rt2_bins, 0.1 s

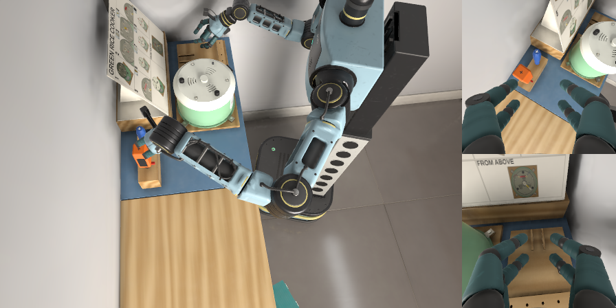R 551 -228 904, 72 19 -67, 25 -97 -1, 33, tips 19 -25 131, 19 25 131, -19 25 131, -19 -25 131. L 522 358 1101, 37 -33 -87, -66 -75 0, 63, tips 19 39 131, 19 -40 131, -19 -39 131, -19 40 131. Base. Camera 242 768 1971, 7 -42 -90, -98 -19 2

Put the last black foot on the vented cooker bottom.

0 127 119 119 128 128 124 179 128 128 128 128 128 128 128 128 128 128 128 128 128 128 128 128 128 128 112 128 128 128 128 128 128 128 128 128 128 128 128 128 128 128
